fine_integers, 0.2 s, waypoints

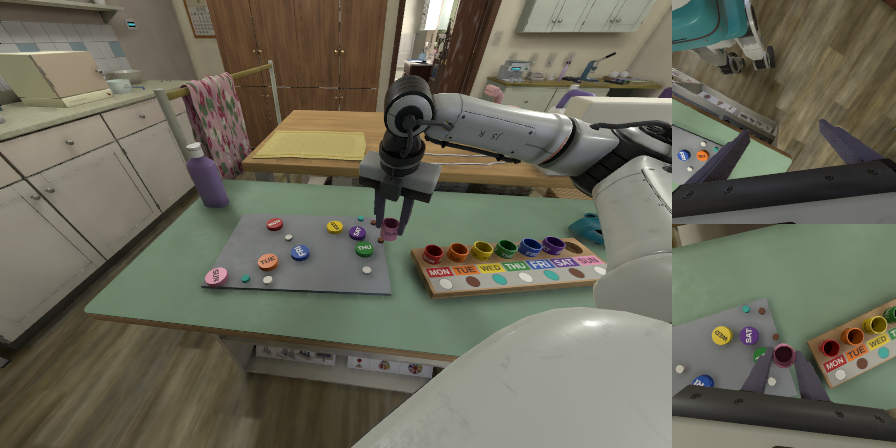R 406 -350 1037, 12 -19 -97, -87 -49 -1, 39. L 380 269 1184, 0 0 -100, 0 100 0, 128. Head -32 40. Camera 142 -45 1363, 65 -40 -64, -52 -85 0
40630,-35025,103675,26097,-15213,3044,3912,37996,26912,118356,5,-31403,32,12800,-5499,6985

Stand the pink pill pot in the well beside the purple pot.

37914,-39663,103673,25507,-15917,2977,3594,38012,26928,118348,34,-31409,11,12800,-5472,7006
